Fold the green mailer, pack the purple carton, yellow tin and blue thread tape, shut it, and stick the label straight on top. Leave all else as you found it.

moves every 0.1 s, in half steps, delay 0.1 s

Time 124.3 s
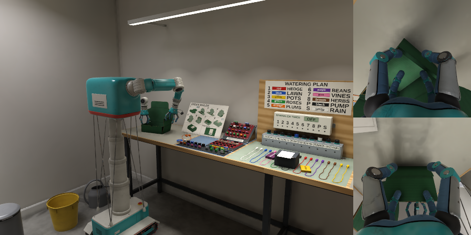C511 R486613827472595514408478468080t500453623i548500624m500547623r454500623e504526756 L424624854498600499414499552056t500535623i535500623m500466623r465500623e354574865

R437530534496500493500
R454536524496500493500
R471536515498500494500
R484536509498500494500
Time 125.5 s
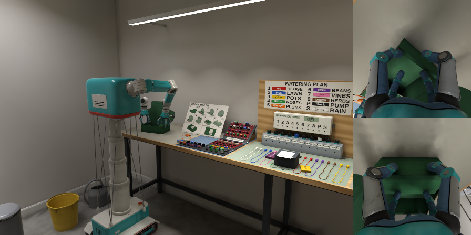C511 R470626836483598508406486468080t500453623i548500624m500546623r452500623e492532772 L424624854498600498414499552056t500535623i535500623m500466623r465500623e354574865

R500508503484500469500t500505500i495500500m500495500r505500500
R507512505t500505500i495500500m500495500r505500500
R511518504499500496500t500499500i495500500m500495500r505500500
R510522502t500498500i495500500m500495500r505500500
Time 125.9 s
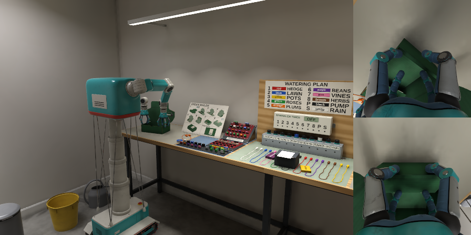C511 R470628836499600500405499469070t500459623i542500623m500543623r457500623e484530779 L424624854499600498414500552056t500535623i534500623m500466623r465500623e354575865

R508520503i495500500m500495500r505500500
R510518505i495500500m500495500r505500500
R510518505i495500500m500495500r505500500
R508516503i495500500m500499500r500500501
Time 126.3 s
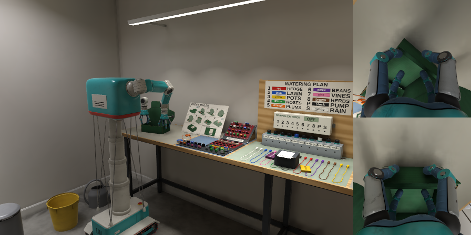C511 R472632836500600500405500469068t500457623i537500623m500539623r462500623e483534779 L424624854498600498414499552056t500535623i535500623m500466623r465500623e354575865

R508514503i495500500m500501500r499500500
R510514505i495500500 Li518500503
R510512505i495500500
R508510503i495500500
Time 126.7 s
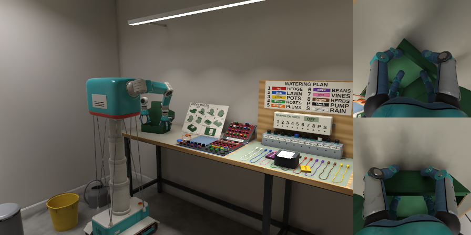C511 R474636837500600500405500469068t500457623i531500623m500539623r462500623e482538780 L424624854498600498414499552056t500535623i535500623m500466623r465500623e354575865

R508508503501500502500i495500500
R508504503504500507500i495500500 L496524495i518500504
R510502502506502510500i495500500
R509502498508502512500i495500500
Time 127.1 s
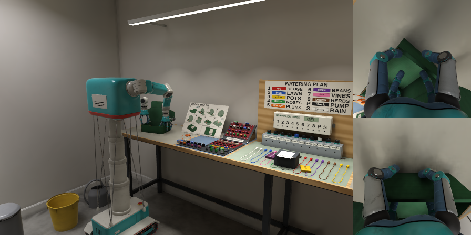C511 R475637838497600501405498469069t500457623i525500623m500540623r461500623e483541779 L424624854498600498414499552056t500535623i535500623m500466623r465500623e354575865

R507500496506500513500i495500500
R509500498506500513500i495500500
Ri495500500
R506496498500500497500i495500500r501500500
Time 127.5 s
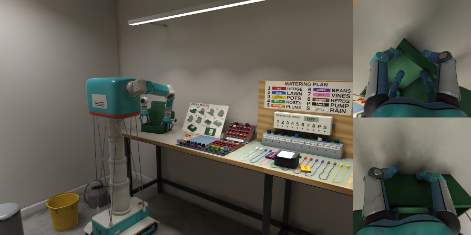C511 R476638838488599506406490469069t500457623i520500623m500540623r461500623e487543775 L424624854498600498414499552056t500535623i535500623m500466623r465500623e354575865

R504496499496500493500i495500500m500499500
Ri495500500r501500500
R501498502i495500500m500499500
Ri495500500
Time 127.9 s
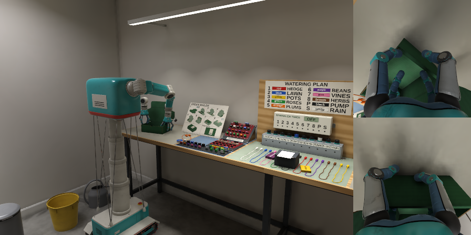C511 R477638838490599505405492469070t500457623i514500623m500540623r461500623e486542775 L424624854498600498414499552056t500535623i535500623m500466623r465500623e354575865

Rm500499500
Rt500512498i484500491m500482496r517500496
Rt500524494i472500478m500467488r532500488 Li518500503
Rt500529490i466500469m500459481r541500481 Li517500503
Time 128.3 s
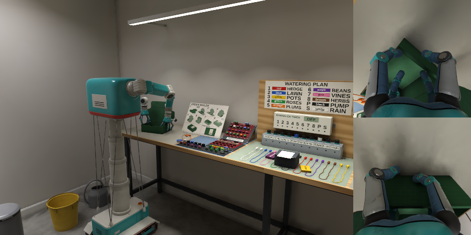C511 R477638838490599505405492469060t500464622i510500623m500537623r463500623e486542775 L424624853498600498414500552056t500535623i536500623m500466623r465500623e354575865

Rt500518492
Rt500506497m500469484r532500484
Rt500499502i472500474m500481490r521500489
R498498501499502498500t500495504i480500483m500486494r515500494 Li513500503
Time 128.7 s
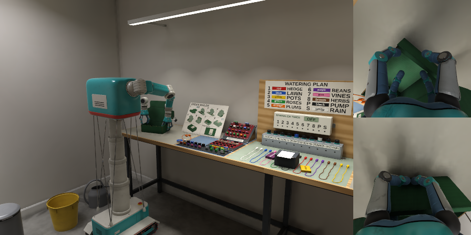C511 R477638837491599505405492469021t500486614i506500620m500520618r479500618e486542775 L424624853498600498414500552056t500535623i538500623m500466623r465500623e354575865

Rt500487506i504500497m500500501r500500501
R496498501497500497500t500481506i526500502m500514504r487500504 Li512500503
R493496501496500493500t500483505i531500503m500517505r483500505 Li511500503
R491496502495502491500i529500504m500517504r483500504 Li510500503
